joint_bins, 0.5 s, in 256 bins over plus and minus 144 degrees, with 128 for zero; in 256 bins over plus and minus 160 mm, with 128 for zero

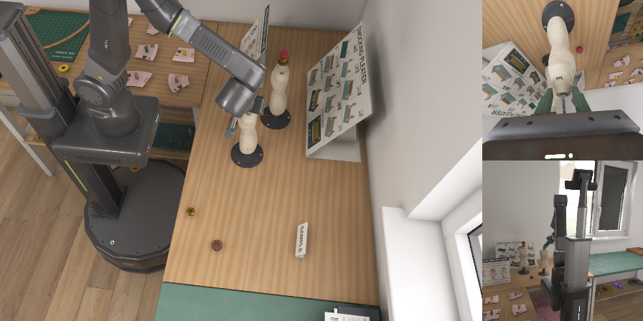R joints 13 29 90 43 70 -112, 497 -7 272, 12 63 -77, -98 19 0, 38. Torso joints 502. Base. Camera 541 -737 1096, -5 54 -84, 99 11 1

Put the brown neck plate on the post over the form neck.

133 128 127 127 130 126 88 128 128 128 128
